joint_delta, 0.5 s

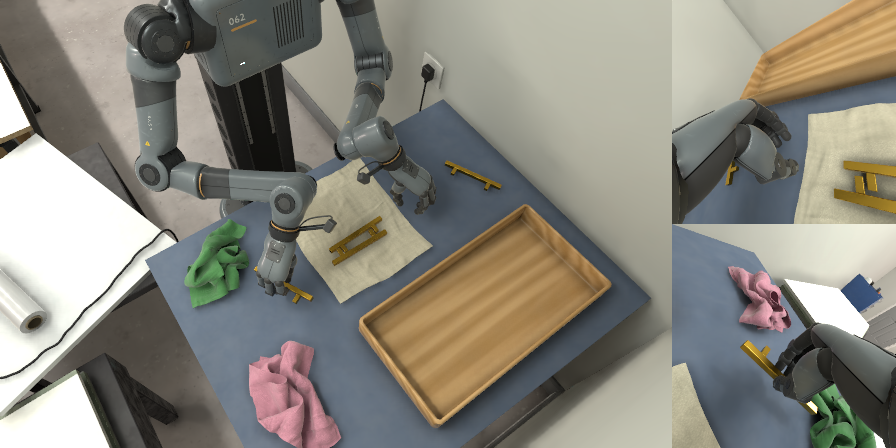R joints 15 27 -36 107 -6 -106 94, 524 -225 875, 1 1 -100, 53 -85 -1, 6, tips 16 35 123, 25 58 124, 6 57 125, -13 51 121. L joints 9 15 -38 109 -19 -97 75, 509 136 873, 1 -1 -100, -80 -60 0, 30, tips 17 -24 124, 26 -70 125, 6 -70 124, -15 -70 121. Torso joints 700. Base. Camera 984 -365 1938, -43 26 -87, 54 84 -1

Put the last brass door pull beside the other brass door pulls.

R493511460540502541443494t503522492i499488495m500493497r500500500 L481490573489471445561504t500502500i500499500m500498500r500499500 B500500500
